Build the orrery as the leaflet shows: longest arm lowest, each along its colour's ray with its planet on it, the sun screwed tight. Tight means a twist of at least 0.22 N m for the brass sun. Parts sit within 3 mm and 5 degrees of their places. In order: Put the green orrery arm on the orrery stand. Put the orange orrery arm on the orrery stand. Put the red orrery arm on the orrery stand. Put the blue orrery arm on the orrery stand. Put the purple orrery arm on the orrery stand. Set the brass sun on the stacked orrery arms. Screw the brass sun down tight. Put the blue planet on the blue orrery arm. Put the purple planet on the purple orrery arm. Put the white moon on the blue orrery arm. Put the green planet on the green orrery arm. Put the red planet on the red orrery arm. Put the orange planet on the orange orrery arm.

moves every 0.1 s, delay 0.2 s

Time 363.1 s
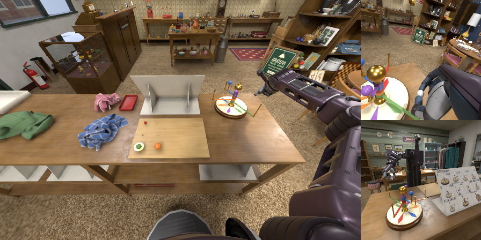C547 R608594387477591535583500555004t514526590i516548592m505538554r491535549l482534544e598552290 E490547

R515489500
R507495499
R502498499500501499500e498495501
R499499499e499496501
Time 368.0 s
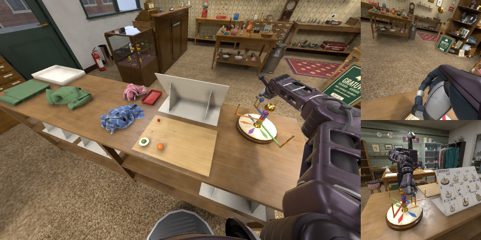C547 R613605392478591536586500552004t514527590i516548592m505538554r491535549l482534544e591557297 E490547

hold
hold
hold
hold
R498501498
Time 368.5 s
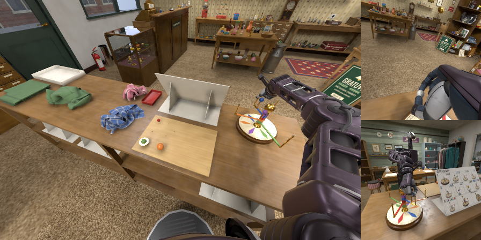C547 R613605392478591536586500552004t514527590i516548592m505538554r491535549l482534544e591557297 E490547

R498503498
R499503498
Rt500502499r500501499l500501500
Rt500501500i500499500r500500499l500501500
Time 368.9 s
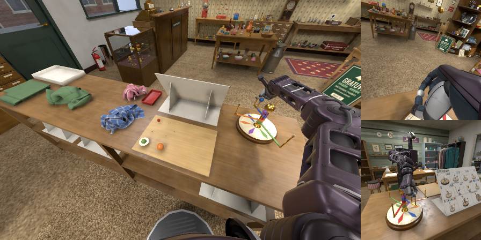C547 R613606392478591536586500552004t514527590i516549592m505538554r491535549l482534544e591557297 E490547

Rt500499500i500501500r500499500l500499500
Rt500497500i500503500r500499501l500499500
Rt500495500i500505500
Rt500493501i499509499m500499504r500500503l501500503
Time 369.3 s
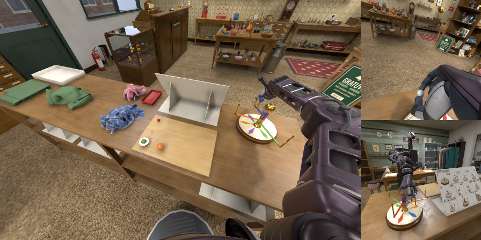C547 R613606392478591536586500552006t514525590i516550592m505538554r491534549l482534544e592557297 E490547

R499499498t500497501i499507500m500499506r500500503
Rt500499500i499504500m500499506r500499503
R499498498m500500504r500499503
R500492496m500500503l500500501
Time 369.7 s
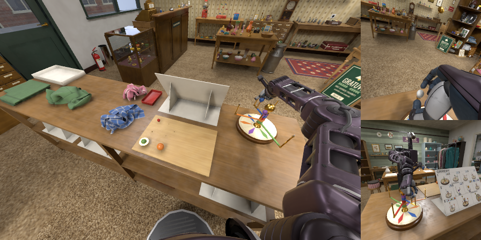C547 R613606392478591536586500552015t514520591i515558592m505536559r491534552l482533547e592557297 E490547

R502486493r500500502l500500501
R505480489l500500501
R506478487r500501501l500500501
R505480489l500500501
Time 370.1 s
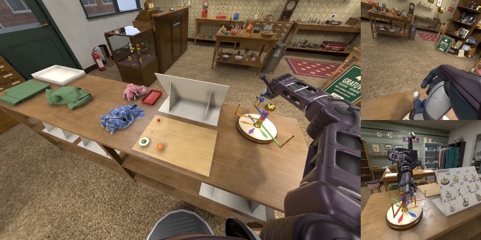C547 R614602389478591536586500552015t514520590i514558592m505536562r491533554l482533548e595555294 E490547

R503486492l500500501
R501493495
hold
hold
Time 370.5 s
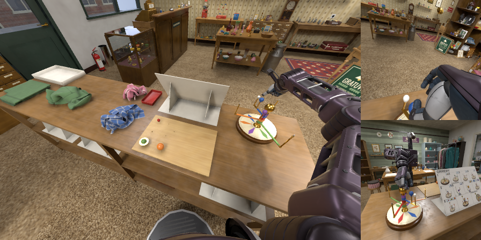C547 R616596386478591536586500552015t514520590i514558592m505536562r491534555l482533549e598553290 E490547

hold
R490496497500498499500t499495500i499505500
R480494494500495499500e505494493
R464500489500491499500
R449508485499487499500
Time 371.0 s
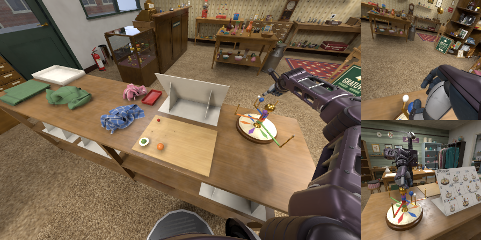C547 R613595386478591536585499553018t514518590i514561592m505536562r491534555l482533549e599551288 E490547

R439513483498485499500
R436514482498484499500
R433515482498483499500
R433515482499483499500e498501503
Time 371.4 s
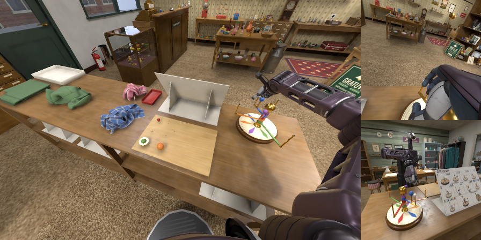C547 R590599379473592529572499570022t513515590i513563592m505536562r491534555l482534549e602552284 E490547

R434515482499483499500e495500507
R433516481498483499500
R434516482498484498500
R435514483499484498500
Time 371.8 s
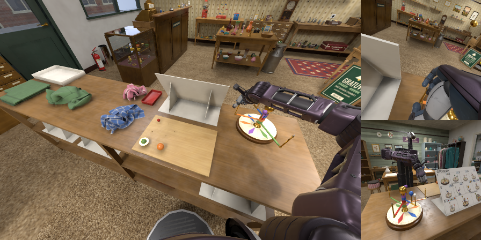C547 R562606372469593521553499585022t513515590i513563592m505536562r491534555l482534549e600553287 E490547

R433515482499483499500e482505521
R434515482499483499500e479502523
R434515482499483498500
R434514482499484498500
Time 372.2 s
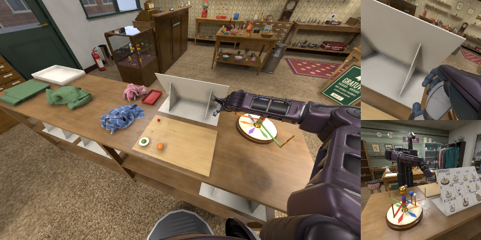C547 R539612365468594513535499594022t513515590i513563592m505536562r491534555l482534549e593555296 E490547

R434514482500484499500
R434515481500483498500e464508525
R434515481500483498500e460508524
R434515482500484498500e458508522
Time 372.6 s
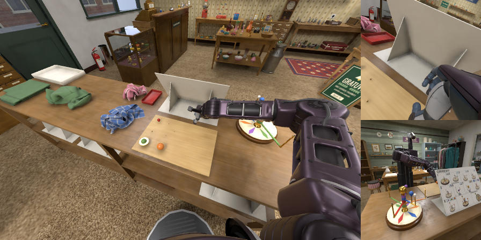C547 R512618358469595505512499599022t513515590i513563592m505536562r491534555l482534549e580558306 E490547

R435515482500484498500e455512519
R435514482500484498500e453511516
R434514482500484498500e450511513
R436515482500484499500e449511509
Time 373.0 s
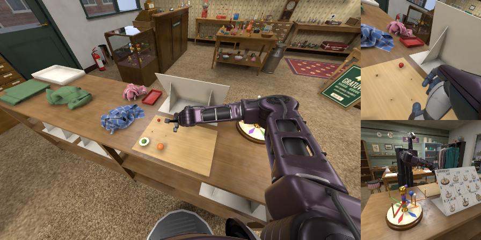C547 R481625349472596496485499599022t513515590i513563592m505536562r491534555l482534549e560563315 E490547

R443515483500486499500e453510505
R455515486500489499500e460509502
R473515492501494499500
R489516497501497500500
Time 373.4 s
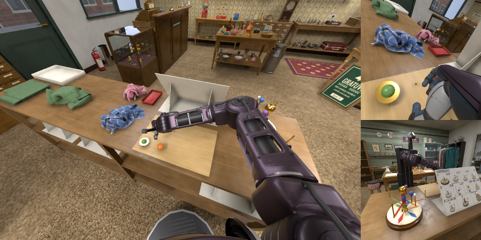C547 R460631343476597491467500595022t513515590i513563592m505536562r491534555l482534549e541567317 E490547

R498511499
hold
hold
hold
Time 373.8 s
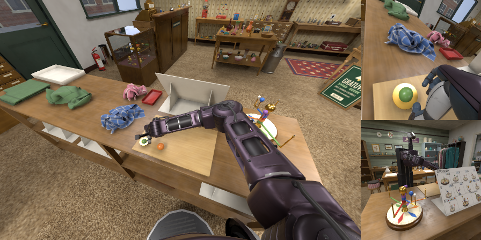C547 R455636342476597491463500593022t513515590i513563592m505536562r491534555l482534549e538570317 E490547

hold
hold
R500500500
hold
R500500499
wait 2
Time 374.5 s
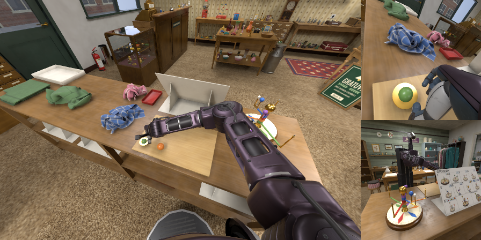C547 R456636342476597491463500593022t513515590i513563592m505536562r491534555l482534549e538570317 E490547

R494502495
R488505492
R487507492
R491507494
R494508495
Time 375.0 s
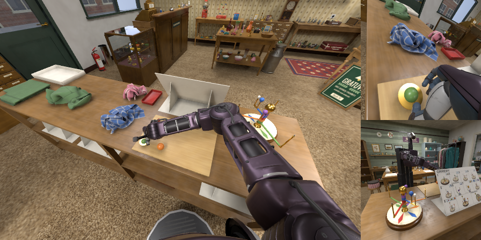C547 R452639340476597491463500593022t513515590i513563592m505536562r491534555l482534549e535572316 E490547

R497508497
R498505498
hold
hold
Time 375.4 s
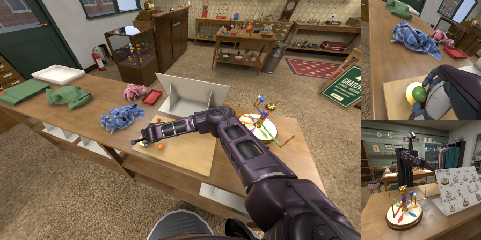C547 R451641339476597491463499593022t513515590i513563591m505536562r491534555l482534549e533574316 E490547

Rt501504500i501495500l501499501
hold
hold
Rt500503500i500495500
Ri499500500
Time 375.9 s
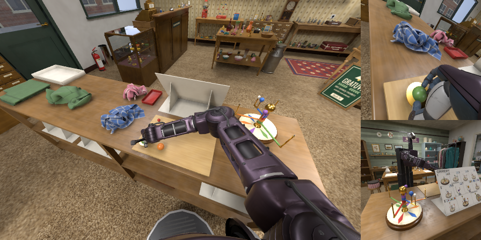C547 R451641339476597491463500593017t514519590i514559591m505536562r492534555l482533550e533574315 E490547

Rt500502500
Rt501503500i500501500
Rt501503500
Rt501503500
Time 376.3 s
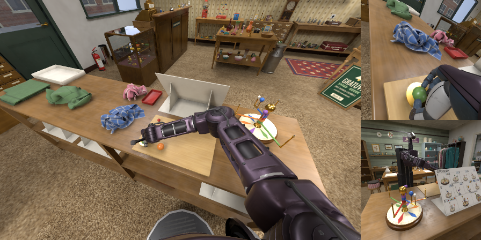C547 R451641339476597491463500593013t514522590i514559591m505536562r492534555l482533550e533574315 E490547

Rt500500501
Rt500501500i501497500m500500499l500500499
Rt500502499i501496499m500500497r500500497l500500498
hold
Rt500503499i500496499m500500497l500500498
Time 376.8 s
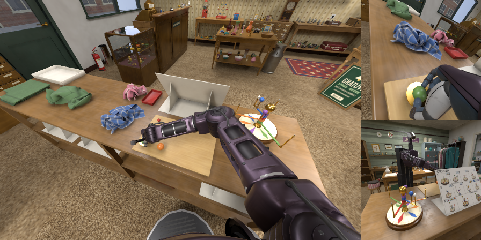C547 R451641339476597491463500593013t514522590i515559591m505536561r492534555l482533549e533574315 E490547

Rm500500497r500500498l501500498
hold
Rm500500497r500500498l500500498
hold
hold
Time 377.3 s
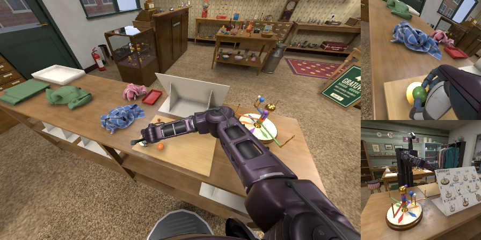C547 R451641339476597491463500593013t514522590i514559591m505537556r492534551l482533546e533574315 E490547

hold
Rm500501500r500501499l500501499
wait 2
R499498499
R499495499
R499493499t500502499r500501499l500501500
R500493499i500498499r500501500
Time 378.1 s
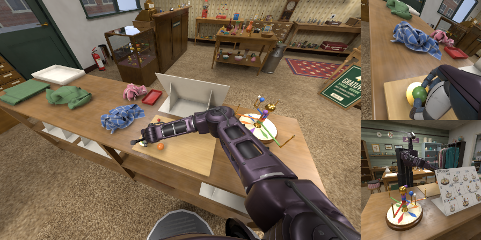C547 R450640339476597491463500593014t514522590i514559591m505537555r492535549l482534545e533574315 E490547

R500495499m500500501r500500501l501500501
hold
hold
hold
